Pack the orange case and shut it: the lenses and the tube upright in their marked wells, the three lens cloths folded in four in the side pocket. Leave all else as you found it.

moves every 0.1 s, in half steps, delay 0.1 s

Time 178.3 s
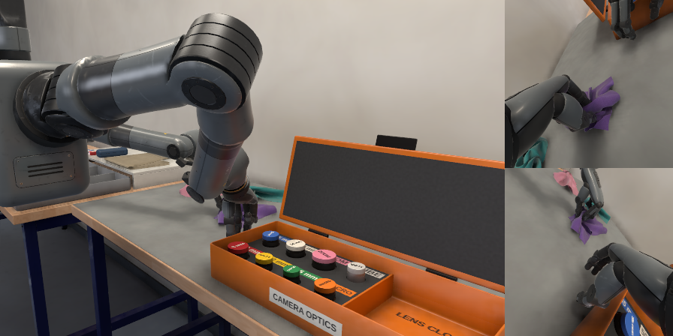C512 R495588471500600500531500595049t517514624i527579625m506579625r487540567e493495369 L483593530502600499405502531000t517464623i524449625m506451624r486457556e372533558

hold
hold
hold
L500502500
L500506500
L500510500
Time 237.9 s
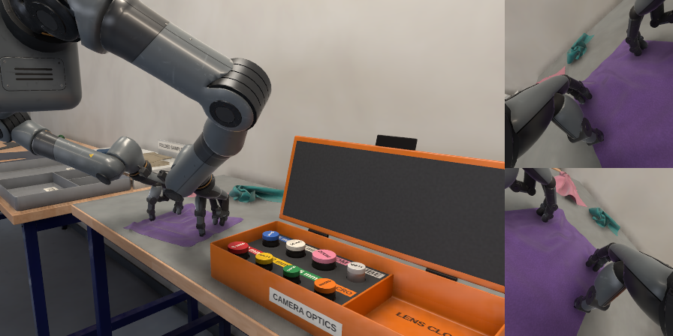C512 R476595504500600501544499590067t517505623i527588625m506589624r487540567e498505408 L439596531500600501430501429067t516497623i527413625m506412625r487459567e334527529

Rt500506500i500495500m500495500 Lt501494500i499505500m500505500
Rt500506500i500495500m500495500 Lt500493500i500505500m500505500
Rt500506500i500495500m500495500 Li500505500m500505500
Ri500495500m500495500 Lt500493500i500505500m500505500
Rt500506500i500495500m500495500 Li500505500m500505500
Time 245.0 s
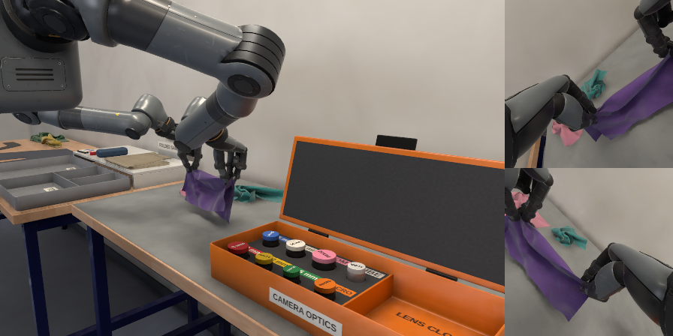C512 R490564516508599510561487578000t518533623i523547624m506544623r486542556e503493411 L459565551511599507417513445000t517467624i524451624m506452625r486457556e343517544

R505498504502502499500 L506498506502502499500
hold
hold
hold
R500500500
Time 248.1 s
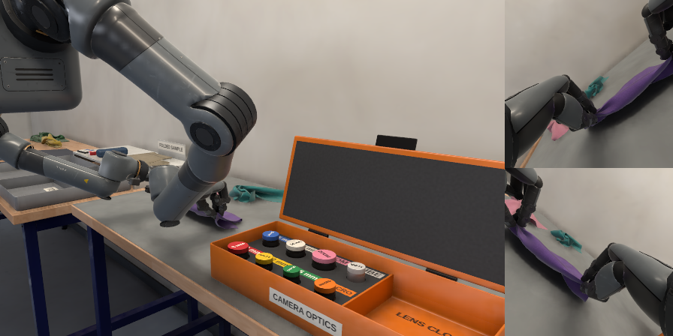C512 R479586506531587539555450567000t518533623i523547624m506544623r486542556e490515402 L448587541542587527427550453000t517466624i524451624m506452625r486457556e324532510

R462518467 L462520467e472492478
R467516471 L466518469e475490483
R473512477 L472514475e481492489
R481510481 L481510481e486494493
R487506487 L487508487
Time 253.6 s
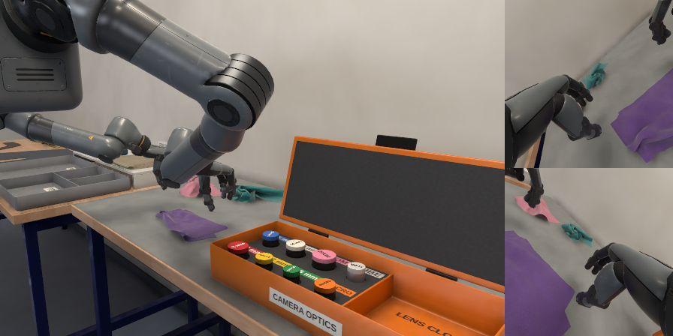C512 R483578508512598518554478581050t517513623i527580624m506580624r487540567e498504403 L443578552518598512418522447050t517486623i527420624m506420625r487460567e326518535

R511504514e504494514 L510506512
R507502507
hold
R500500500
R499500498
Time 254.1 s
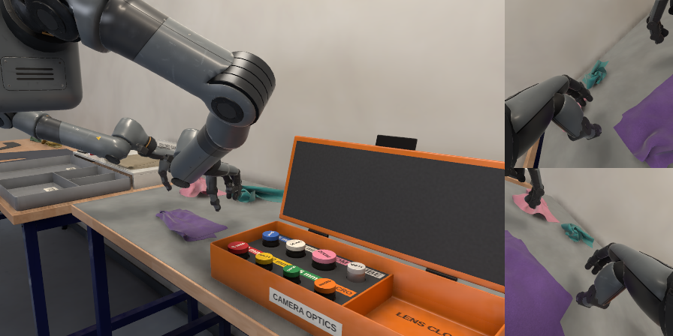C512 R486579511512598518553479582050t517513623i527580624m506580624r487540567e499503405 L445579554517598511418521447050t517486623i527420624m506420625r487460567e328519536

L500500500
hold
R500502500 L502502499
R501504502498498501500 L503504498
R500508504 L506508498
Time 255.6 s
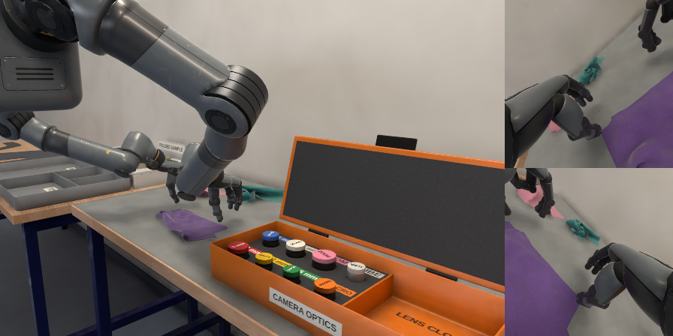C512 R487589515511598518550479584050t517513623i527580624m506580624r487540567e495509409 L452589552517598512420521443050t517486623i527420624m506420625r487460567e337527530

R500518500 L502522499
R500514500e499502506 L500518500
R500510500 L500512500
R500506500 L500506500
hold
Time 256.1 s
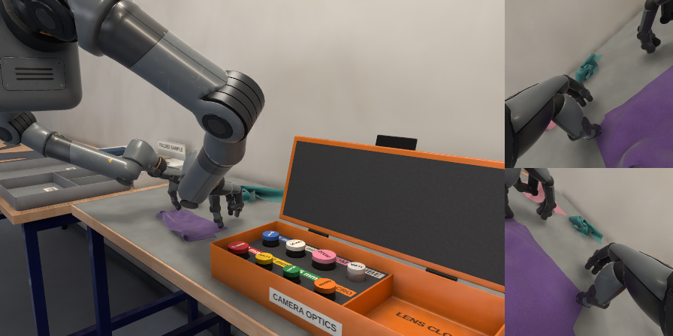C512 R487593515511598518550479584050t516513623i527580624m506580624r487540567e495510410 L452594552517598512421521443050t516487623i527420624m506420625r487460567e338529528

R500502500
hold
hold
R499502498 L502504499
R500502496500502500500 L503504498500502500500
R497502492500506500500 L505502497500504500500t501501501
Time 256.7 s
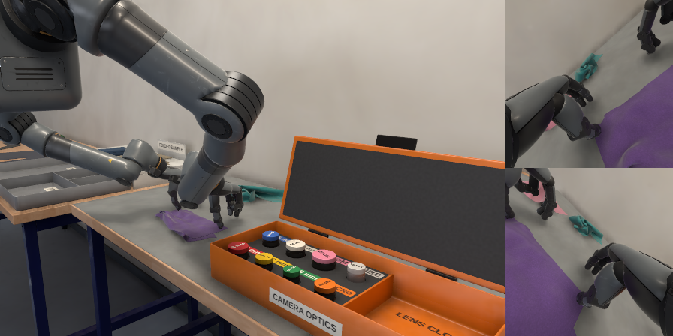C512 R486593515511598518550479584049t517515623i527580624m506580624r487540567e495510410 L452594552517598512421521443050t516486623i527420624m506420625r487460567e338529528

R495502489500506500500 L507502496500506500500
R495502484500508500500t500497500 L507504493500508500500t502500501
R494502480500510500500 L508504490500510500500t503499500
R494502480500510500500 L510504489500510500500t504499500
R495500482500508500500t500496501 L511504491501508497500t505499500
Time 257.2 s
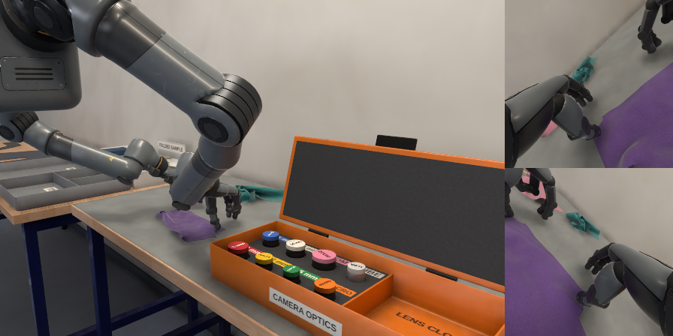C512 R485593511512598517557479580048t517515623i527580624m506580624r487540567e493512407 L454594550517598510416520449051t515487624i527420624m506420625r487460567e339528531

R496502483500508500500t500496501 L510504494501508497500t504499500
R496502486500506500500t500496501 L507504493500506500500t504498500
R498502489500504500500 L506504494500504500500e504496509
R499502491500504500500t500495500 L504504495499504498500e502498506
Lt503498500
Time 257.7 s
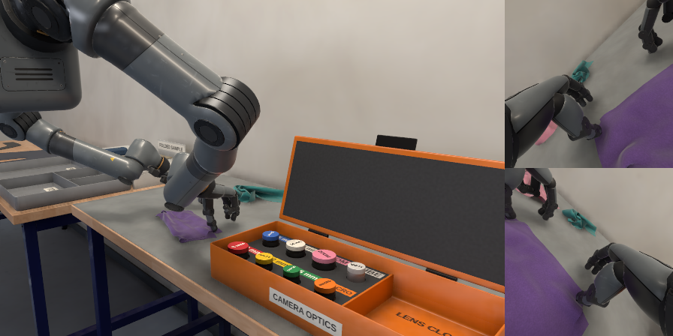C512 R484593507513598516561479576049t518514624i527580624m506580624r487540567e493513405 L456594549518598510414521454051t517487624i527420624m506420625r487460567e340526533

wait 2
Rt499496499
Lt502498500
R501502497 L503504498500500500500
R500502496500502500500t499497500 L505504497500502500500
R497502492500504500500 L505502497500504500500
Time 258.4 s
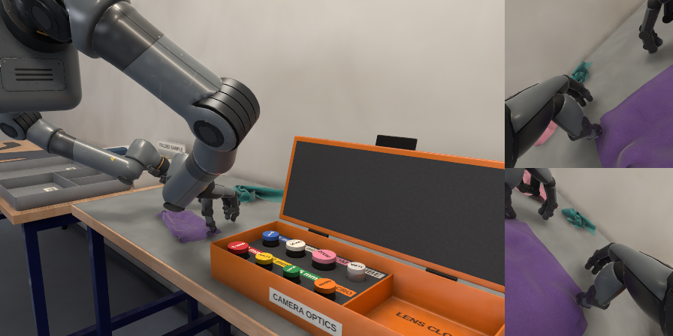C512 R484593507513598516561479576051t517512623i527580624m506580624r487540567e493513404 L456594549518598509413521455050t517487623i527420624m506420625r487460567e340526533

R495502489500506500500 L505502497500506500500
R495502484500510500500 L507502496502508499500
R495502482500512500500t499497501e497504495 L507502493502510499500
R493502481500512500500 L508502495499512498500t501498500
R494502483500510500500 L508502495499510498500
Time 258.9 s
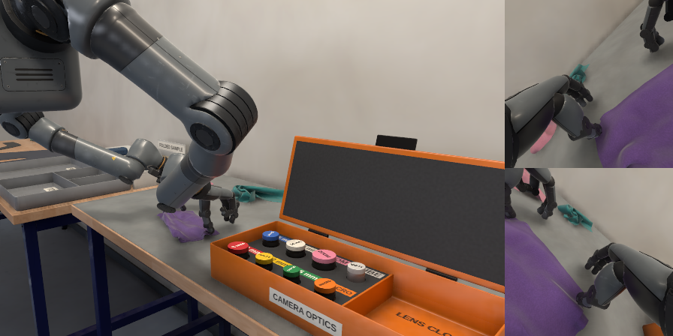C512 R482593503514598515567480571050t517513624i527580624m506580624r487540567e492514403 L457594548519598509410521461049t518486623i527420624m506420625r487460567e341525535

R496502486500508500500 L507502496500508500500
R497502488 L507502496500506500500t500499500
R497502492499504498500 Lt501499501
hold
R500502500500500500500t499495500
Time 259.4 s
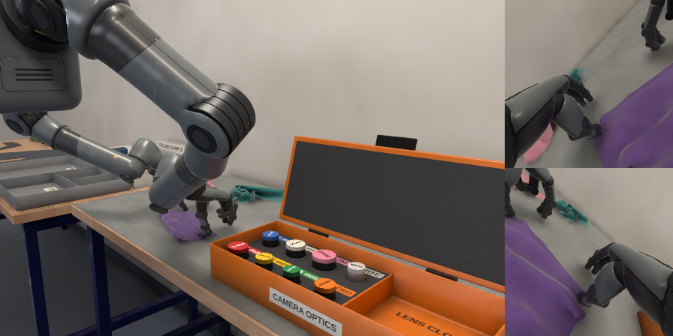C512 R481593500515598514572480567049t517514624i527580624m506580624r487540567e491515402 L459594547519598507408521466050t517486624i527420624m506420625r487460567e342524537

Lt501499500
R502502499
R502500499 L502500499
R500496500 L502492499
R500488500 L500482500
R500478500t500499499 L497470502t499500500
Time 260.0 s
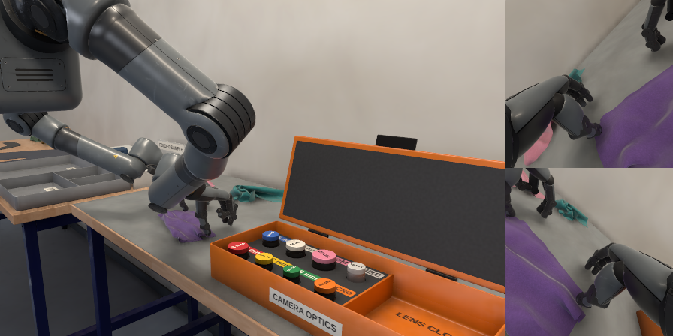C512 R481592500515598514571480567053t516510624i527580624m506580624r487540567e491515401 L459593547520598507408521466049t518486624i527420624m506420625r487460567e342523537

R499470498t501503499 L488464500
R496462498500496500500t501503500e513480494 L473464503500498500500t499501500
R494460494498494501500t501503500e516474492 L458472505500494500500
R489464490497492502500 L452476507500494500500
R487466487496490505500t500501500 L448480507500494500500
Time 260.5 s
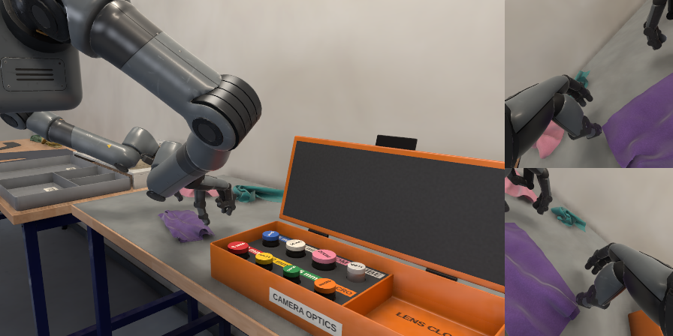C512 R480583499514598513569481569051t517513623i527580624m506580624r487540567e494510399 L452584548520598508409521464050t517486624i527420624m506420625r487460567e333518539

R487468487496488505500 L449482509500492500500e454474499
R488470489497488502500 L450484508500492500500
R489474490497490502500 L459486507500494500500
R490480492497492502500 L467490504
R491484494498494501500 L476490503500498500500
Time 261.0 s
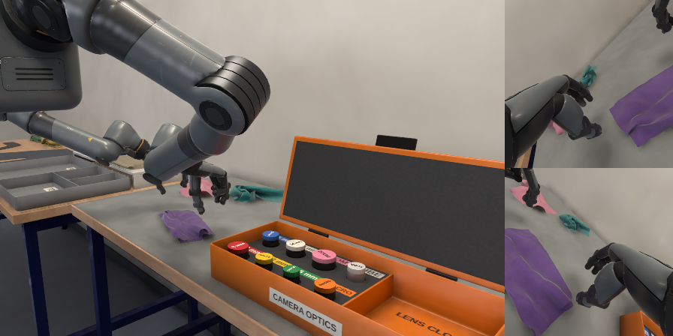C512 R477576496510599512563485576050t517514623i527580624m506580624r487540567e496505395 L441580550519598509412521458050t517486624i527420624m506420625r487460567e324513538

R495492496498496501500 L484494501
R499496498 L493498500500498500500
hold
hold
hold
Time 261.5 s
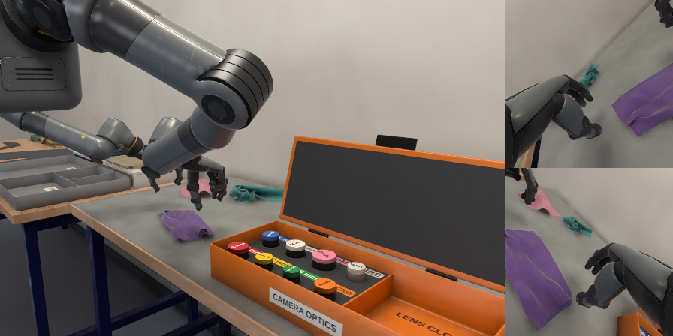C512 R476574495509599511561486578050t517514623i527580624m506580624r487540567e497503394 L437579550519598509412521457050t517486624i527420624m506420625r487460567e320511537

R497502502500496500500t500495500i500505500m500505500 L499498503
R493502504500490500500t500489500i501511500m500511500 L499498506
R491502508498484501500t500484500i501515500m500516500 L500496507501502502500
R490502511498480501500t500487500i501512500m500513500 L498496508501504502500
R488504515498476501500t500492500e510484512 L498494511500504500500
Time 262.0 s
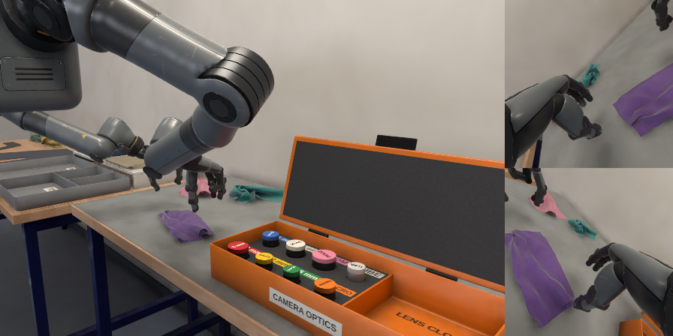C512 R474574497507599511552487584079t517499624i528595625m506595625r487540567e498502395 L437578551519598509411521458050t517486624i527420624m506420625r487460567e320509539

R485506517497470499500 L497492514500504500500
R483504518496468500500i500501500 L497492514498504501500
R481504519497468502500 L497494514498504501500
R481504519498470501500 L497494514500504500500
R484504520497470499500 L497492514500504500500
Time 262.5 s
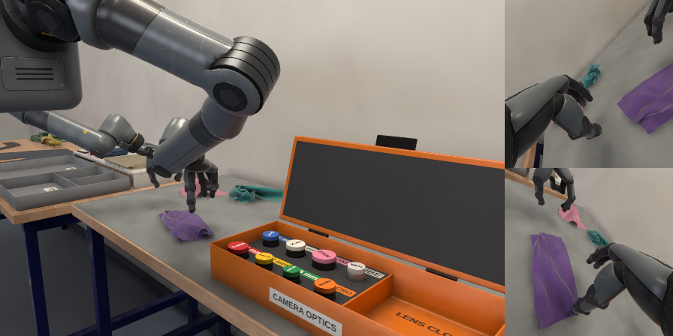C512 R470576502504599509526490596085t517496624i528597624m506597624r487540567e501498400 L436576555519598508410520462050t517486624i527420624m506420625r487460567e320505541

R483506518496468500500 L497492514499504503500
R483506518497468502500 L497492514499504503500
R481504519497468502500 L497492514500504500500
R481504519498468501500 L495492515500504500500
R484504520497470499500 L495494515500504500500
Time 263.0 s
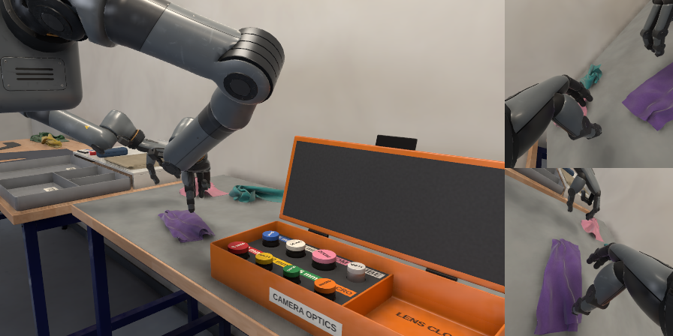C512 R465577507501600507497493600085t517496624i528597624m506597624r487540567e503494407 L435574559518598507408519465050t517486624i527420624m506420625r487460567e320500544

R483504518496470500500e511468547 L497494514500504500500
R483504518496468500500e510464553 L497494514498504501500
R482506521497468502500e506468553 L497492514499504503500
R482514521497470502500e502470558 L497492514501504502500
R483520518496472500500e497476562 L497492514500506500500
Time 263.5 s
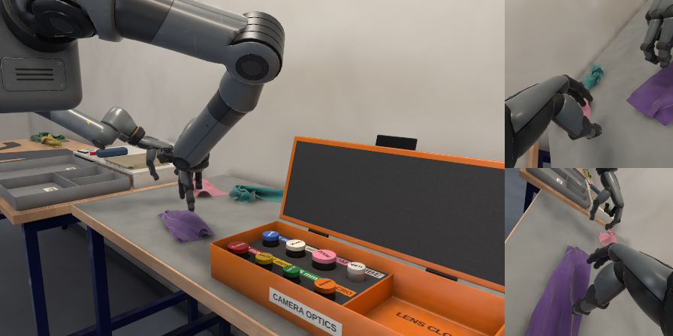C512 R460579512499600504469496595085t517496624i528597624m506597624r487540567e505486421 L434572563517598506407518468050t517486624i527420624m506420625r487460567e320496547

R487530513496478498500e493488552 L496494512
R490534511496486498500e490504537 L497496509498502501500
R493532507497490499500e490512525 L497496507
R495522503e492512517 L500496504500502500500
R498512501500498500500e497504509
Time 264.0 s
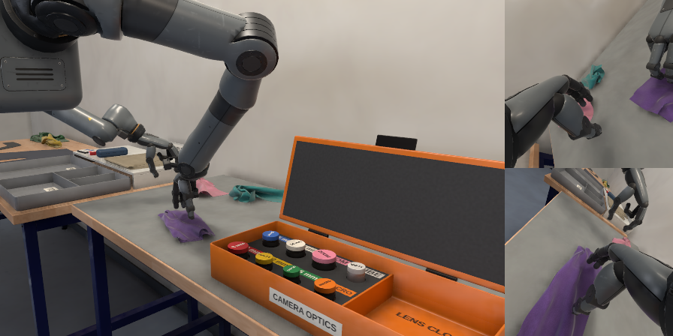C512 R457587515500600501456499590085t517496624i528597624m506597624r487540567e503486431 L433571565517598505406518471050t517486624i527420624m506420625r487460567e321492549

Re499502503
hold
hold
R500502500
R500506500
R500510500 L500500500
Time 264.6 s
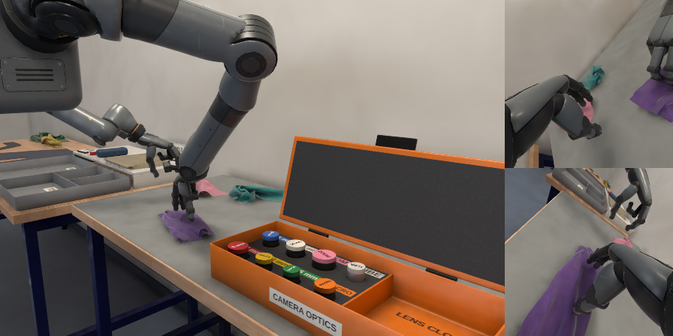C512 R457588515500600501456499590085t517496624i528597624m506597624r487540567e502487431 L433571565517598505406518471050t517486624i527420624m506420625r487460567e321492549

R500512500
R499516498
R499518498
R500516500
R500512500
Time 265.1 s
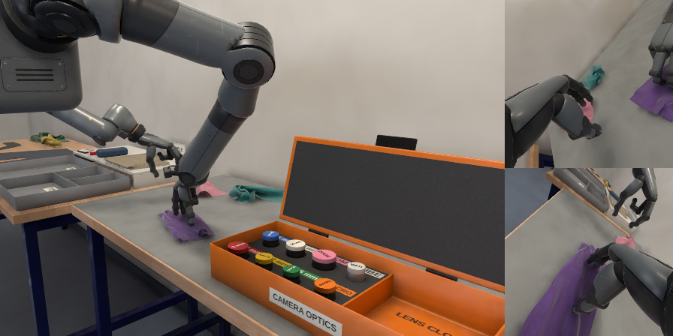C512 R457592515500600501456499590085t517496624i528597624m506597624r487540567e501490431 L433571565517598505406518471050t517486624i527420624m506420625r487460567e321492549

R500510500
R500508500
hold
hold
hold
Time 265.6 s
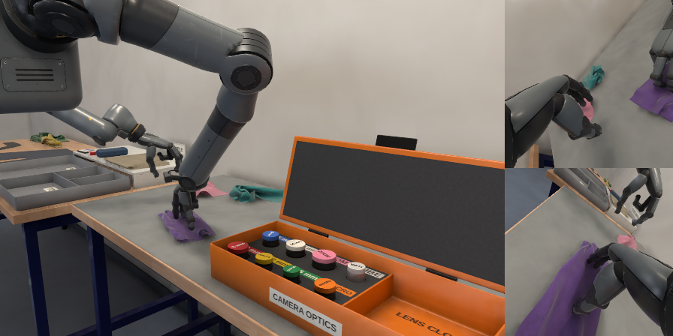C512 R457594515500600501456499590085t517496624i528597624m506597624r487540567e501491431 L433571565517598505406518471050t517486624i527420624m506420625r487460567e321492549

R500502500
hold
R500502500
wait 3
R499502498
hold
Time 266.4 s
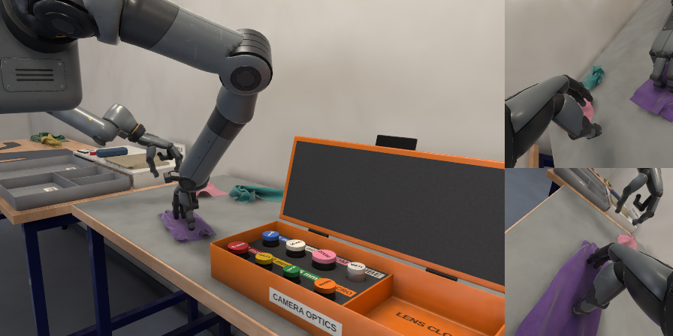C512 R457594515500600501456499590085t517496624i528597624m506597624r487540567e501492431 L433571565517598505406518471050t517486624i527420624m506420625r487460567e321492549

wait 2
Rt500505500i499494500m500495500
hold
Ri499494500m500495500
Rt500504500i499494500m500495500
Rt500505500i499494500m500495500
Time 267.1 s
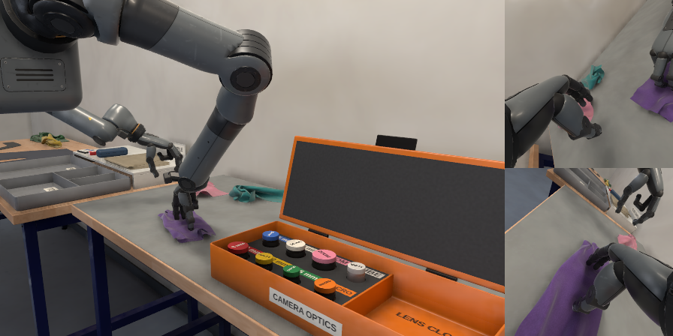C512 R457594515500600501456499590075t517500624i528591625m506593624r487540567e501492431 L433571565517598505406518471050t517486624i527420624m506420625r487460567e321492549

Ri499494500m500495500
Rt500505500i499494500m500495500
Rt500505500i499494500m500495500
Rt500505500i499495500m500495500
R500502500t500505500i500495500m500495500
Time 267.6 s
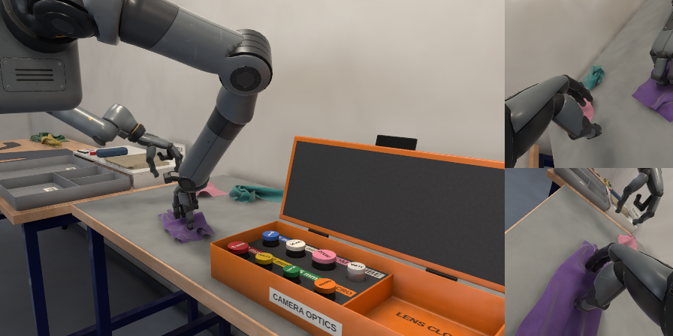C512 R457594515500600501456499590063t517505624i527582625m506587624r487540567e501492431 L433571565517598505406518471050t517486624i527420624m506420625r487460567e321492549

Rt500505500i500495500m500495500
Rt500505500i500495500m500495500
Rt500505500i500495500m500495500
Rt500505500i500495500m500495500
Rt500505500i500495500m500495500
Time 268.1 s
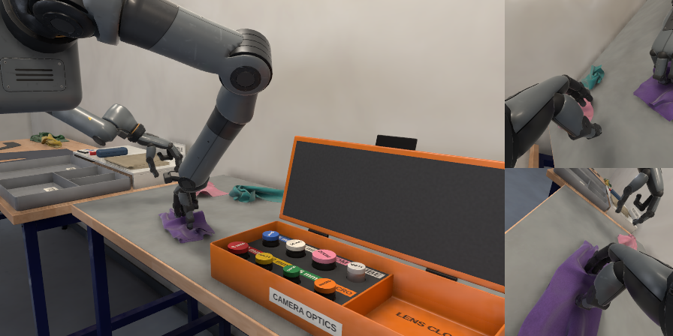C512 R457594515500600501456499590050t516510623i526575625m506579624r487540567e501492431 L433571565517598505406518471050t517486624i527420624m506420625r487460567e321492549

Rt500505500i500495500m500495500
Rt500505500i500495500m500495500
Rt500505500i500495500m500495500
Rt500505500i499495500m500495500
Rt500505500i499494500m500495500
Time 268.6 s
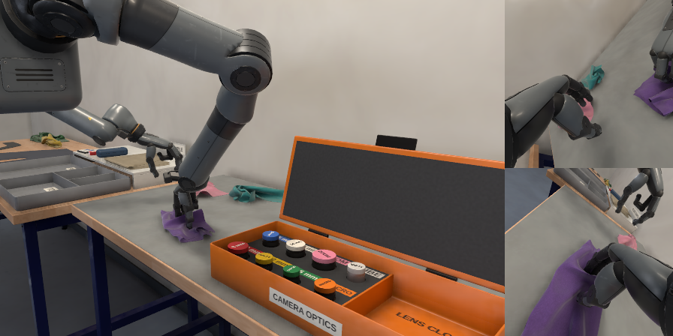C512 R457594515500600501456499590039t516515624i526569625m506571624r487540567e501492431 L433571565517598505406518471050t517486624i527420624m506420625r487460567e321492549

Rt501506500i499494500m500495500
Rt501506500i499493499m500495500
Rt500506500i499493499m500495500
Rt500505500i499494500m500495500
Rt500506500i500496500m500495500
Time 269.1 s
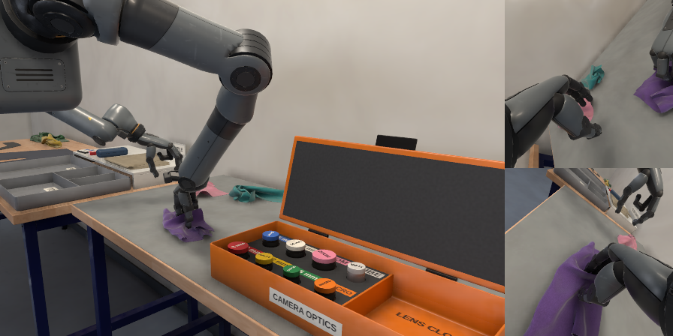C512 R457594515500600501456499590025t517521624i525560624m506564624r487540567e501492431 L433571565517598505406518471050t517486624i527420624m506420625r487460567e321492549

Rt500507500i500495500m500495500
Rt500507500i499494500m500495500
Rt500508500m500495500
Rt500508500i499494500m500495500
Rt501509499i499494499m500495500
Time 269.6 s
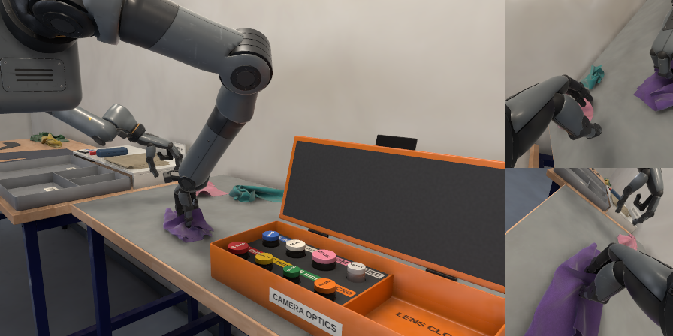C512 R457594515500600501456499590012t516526624i524553625m506556625r487540567e501492431 L433571565517598505406518471050t517486624i527420624m506420625r487460567e321492549

Rt501510499m500495500
Rt501509499m500495500
Rt500502500m500495500
Rt501507498i500497499m500497499
Rt501512497i500494498m500496497r500500497
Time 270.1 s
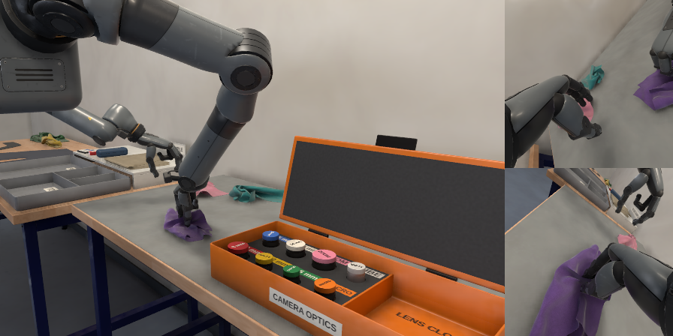C512 R457594515500600501456499590001t516532624i524549625m506550625r487540567e501492431 L433571565517598505406518471050t517486624i527420624m506420625r487460567e321492549

Rt502514496m500496497
Rr500500497
Rr500500497
Rr500500497
Rr500500497
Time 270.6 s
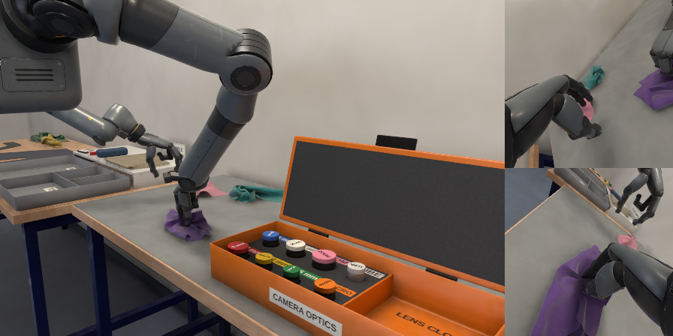C512 R457594515500600501456499590000t516533624i524549624m506550624r487540562e501492431 L433571565517598505406518471050t517486624i527420624m506420625r487460567e321492549

Rr500500497
hold
Rr500501497
hold
hold
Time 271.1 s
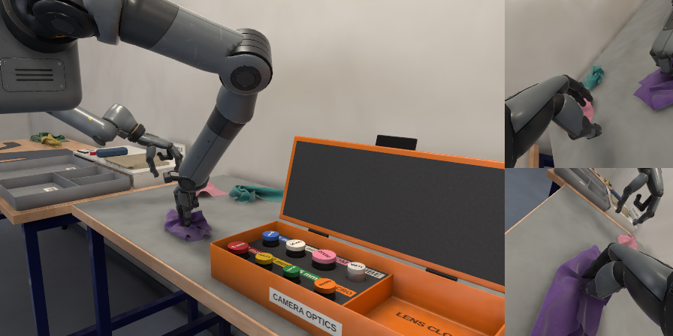C512 R457594515500600501456499590000t516533624i524549624m506550624r487541557e501492431 L433571565517598505406518471050t517486624i527420624m506420625r487460567e321492549

Rr500501499
hold
Rr500502499
hold
hold
R501504502
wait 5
Rt501508498i500499500m500501500r500499501
Rt500489502i502520504m500521504r500498504
Rt500468501i504540503m500536503r500499507
Rt501462500i504544501m500545500r500498509
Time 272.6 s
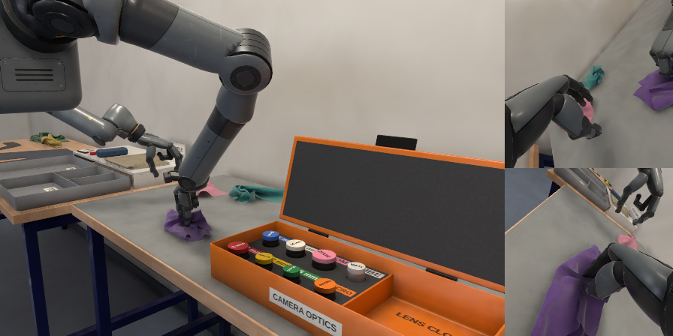C512 R457594515500600501456499590022t516525626i525563628m506564627r487542560e501492431 L433571565517598505406518471050t517486624i527420624m506420625r487460567e321492549

Rt501462496i503535497m500540496
Rt501476495i503525495m500532494r500499504
Rt500493498i502522492m500520494
Rt499502501i502521491m500502500
R498504501i502515491m500493502
